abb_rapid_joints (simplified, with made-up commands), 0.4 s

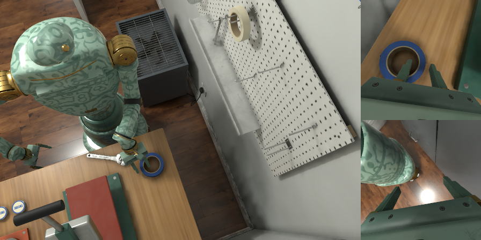R joints -2 61 -55 78 -69 26 -104, 193 -375 579, 11 46 -88, 89 -45 -12, 110. L joints 22 -5 -19 119 117 128 -25, 503 154 916, 57 11 -82, 18 -98 -1, 45. Torso joints 321. Camera 779 243 2252, -31 11 -95, 33 94 0
T_ROB_R: MoveAbsJ [-2.1,60.8,-55.0,78.0,-69.1,26.3,-104.4], v10, fine, tool0;
T_ROB_R: g_MoveTo 110.0;
T_ROB_L: MoveAbsJ [22.0,-4.6,-18.8,119.1,117.0,128.2,-24.6], v10, fine, tool0;
T_ROB_L: g_MoveTo 45.1;
Set_torso [321.0];

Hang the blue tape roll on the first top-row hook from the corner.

T_ROB_L: MoveAbsJ [20.4,-4.9,-17.8,116.8,120.9,121.5,-20.7], v50, fine, tool0;
